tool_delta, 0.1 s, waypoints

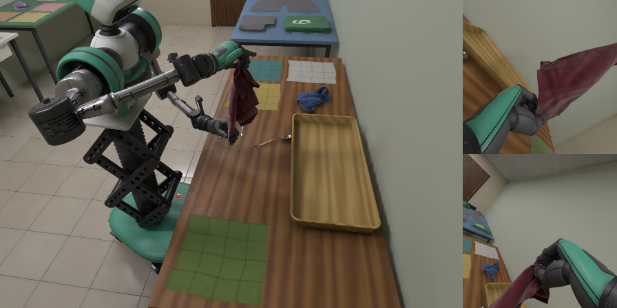R 10 428 905, 50 70 51, 49 -71 50, 0, tips 17 46 121, 21 57 126, 4 50 124, -12 49 122, -27 87 110. L -36 711 911, 17 -14 -98, -99 0 -17, 0, tips 15 -42 122, 20 -57 124, 4 -56 124, -13 -55 122, -28 -57 110. Base. Camera 1680, -2 66 75, 100 3 0

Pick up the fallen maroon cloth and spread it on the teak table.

R501500500t502521489i499482492m500496497r500500500l500502500 L500500501500500500501t503476488i499515494m501508497r500503500l500503500 B500500500
